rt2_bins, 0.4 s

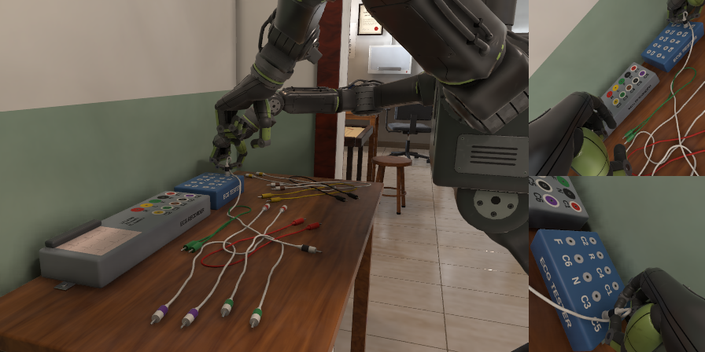R 615 -211 64, 13 -8 -99, 85 52 7, 1, tips 18 35 106, 18 56 109, 6 45 63, -10 43 56, -22 42 51. L 419 149 194, 0 0 -100, -97 25 0, 13, tips 18 -27 106, 18 -67 107, 6 -44 74, -10 -41 66, -22 -39 60. Base. Camera 133 888 333, 31 -92 -23, -95 -32 1

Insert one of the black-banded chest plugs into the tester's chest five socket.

0 127 128 121 128 129 128 255 128 128 128 128 128 128 128 128 128 128 128 128 128 128 128 127 128 128 128 128 128 219 128 128 128 128 128 128 128 128 128 128 128 128 128 128 128 128 128 128
